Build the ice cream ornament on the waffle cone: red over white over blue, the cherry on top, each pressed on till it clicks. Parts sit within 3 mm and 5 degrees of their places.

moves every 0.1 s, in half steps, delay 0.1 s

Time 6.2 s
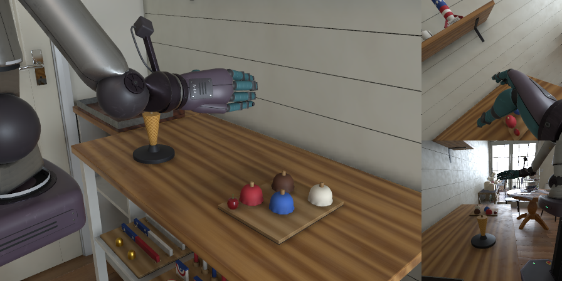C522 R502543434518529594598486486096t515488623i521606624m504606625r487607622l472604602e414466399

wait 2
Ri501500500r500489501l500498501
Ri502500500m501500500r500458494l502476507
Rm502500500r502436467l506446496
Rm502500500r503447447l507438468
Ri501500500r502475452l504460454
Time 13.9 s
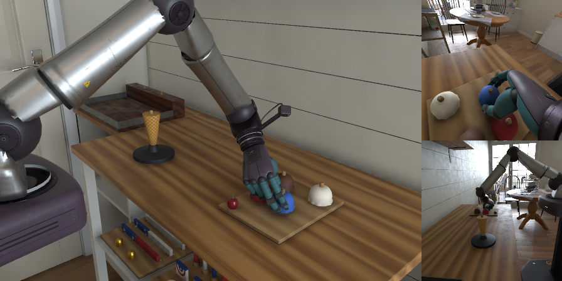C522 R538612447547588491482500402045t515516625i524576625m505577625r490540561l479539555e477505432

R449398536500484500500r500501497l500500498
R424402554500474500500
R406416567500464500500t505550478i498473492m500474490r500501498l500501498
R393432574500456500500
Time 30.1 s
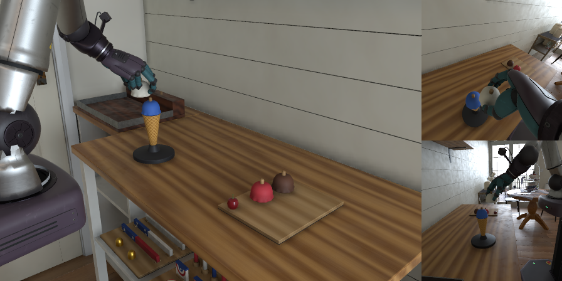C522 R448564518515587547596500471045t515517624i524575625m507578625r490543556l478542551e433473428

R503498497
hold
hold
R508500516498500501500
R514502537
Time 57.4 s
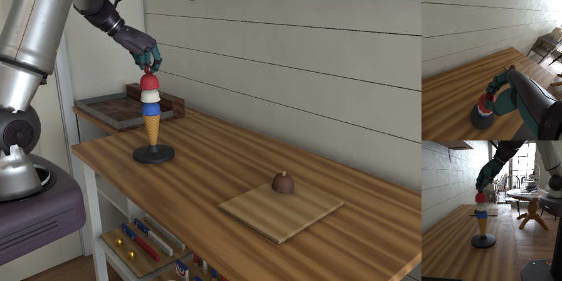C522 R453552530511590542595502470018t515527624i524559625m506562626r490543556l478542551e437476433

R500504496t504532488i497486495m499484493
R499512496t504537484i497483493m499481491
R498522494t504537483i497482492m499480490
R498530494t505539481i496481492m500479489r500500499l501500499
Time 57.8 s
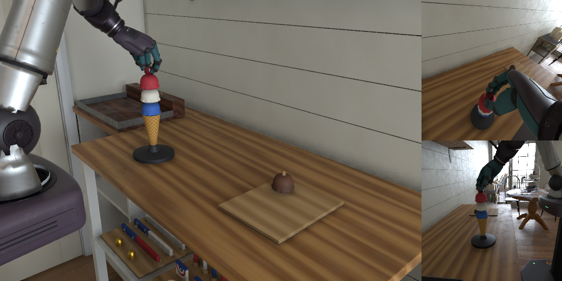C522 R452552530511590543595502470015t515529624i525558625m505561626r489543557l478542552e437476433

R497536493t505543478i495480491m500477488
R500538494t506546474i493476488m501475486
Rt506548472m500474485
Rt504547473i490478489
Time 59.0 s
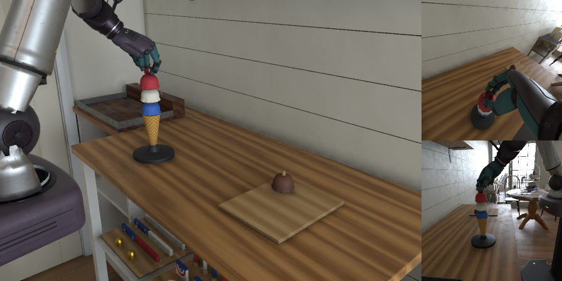C522 R452553530511590543595502470019t518527624i526561626m505562626r490543556l478542551e437477433

R498472484t498486500i501518499m500518500r500500503l500498504
R493454464t497477499i499523499m501522499r500499504l500499503
R487440437t498484500i498519500m501517500r500498507l501498506
R480436413t498493500i497509500m501507500r500499504l500500503
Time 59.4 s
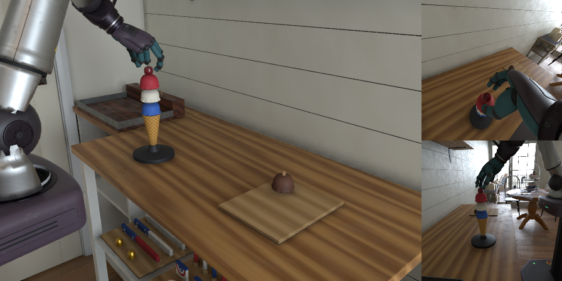C522 R452549528511590543595502470054t516511624i527579625m506581625r490542559l478540554e436475431

R475446394r500501504l500500503
R473458382r500500502l500500502
R474470384t500501500i499500500r500500502
R476480389
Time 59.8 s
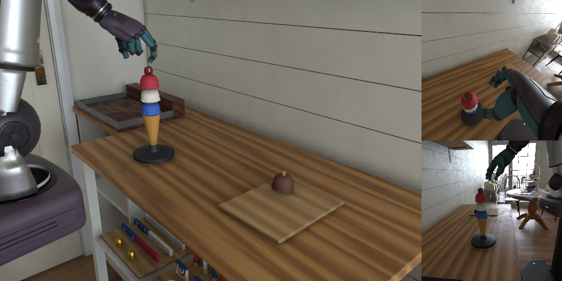C522 R448540512511590543595502470061t515508624i524584625m506584626r490541564l478540558e427469415

R479486405r500499501l501500501
R484490423r500499501
R489492448
Rr500500501l500499501
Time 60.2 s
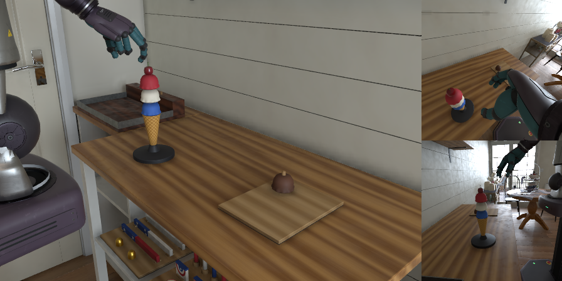C522 R445538497511590543595502470060t515509624i524584626m506584626r490540565l479540559e408466397

R498498488r500500501
hold
hold
hold
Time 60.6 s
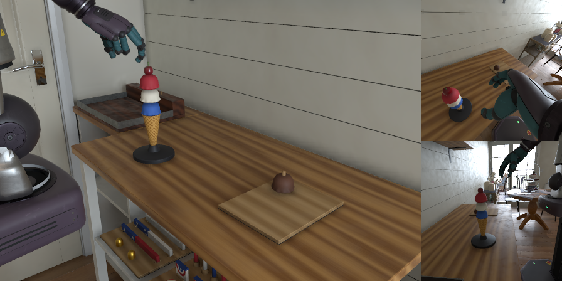C522 R444538496511590542595502470060t515509624i524584626m506584626r490540566l478539560e406466396

hold
hold
hold
hold
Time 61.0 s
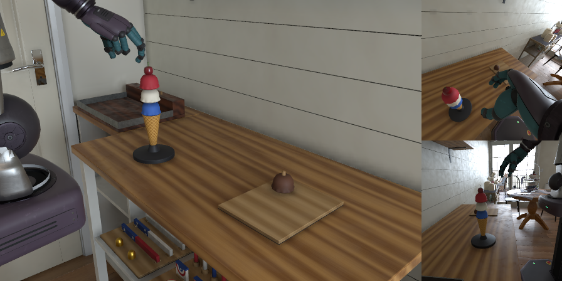C522 R444538496511590542595502470060t515509624i524584626m506584626r490540566l478539560e406466396

hold
hold
hold
hold
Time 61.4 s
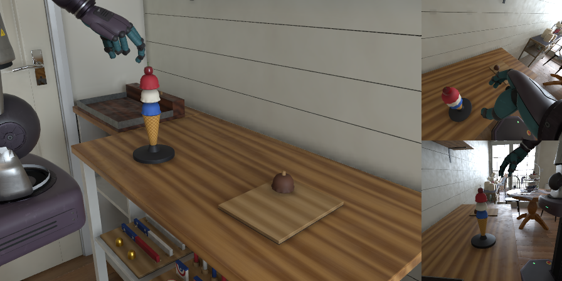C522 R444538496511590542595502470060t515509624i524584626m506584626r490540566l478539560e406466396

done
